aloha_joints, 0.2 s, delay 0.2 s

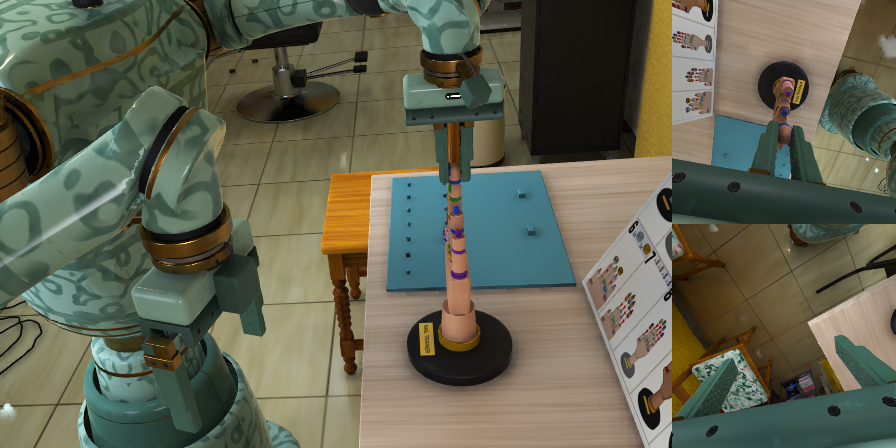R joints 93 69 -64 111 149 -141 97, 440 -363 1044, 0 0 -100, 0 100 0, 110. L joints 110 8 -87 68 -123 119 -53, 557 21 1045, 1 -1 -100, -96 -29 0, 15. Torso joints 281. Base. Camera 741 -744 1463, -36 77 -52, 93 36 -11
[1.913, 0.142, -1.525, 1.186, -2.149, 2.083, -0.923, 0.13, 1.624, 1.200, -1.117, 1.933, 2.606, -2.456, 1.687, 1.00, 0.281, 0.000, 0.000, 0.000]

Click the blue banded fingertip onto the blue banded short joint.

[1.870, 0.130, -1.531, 1.180, -2.161, 2.041, -0.900, 0.00, 1.625, 1.200, -1.118, 1.933, 2.606, -2.456, 1.688, 1.00, 0.280, 0.000, 0.000, 0.000]
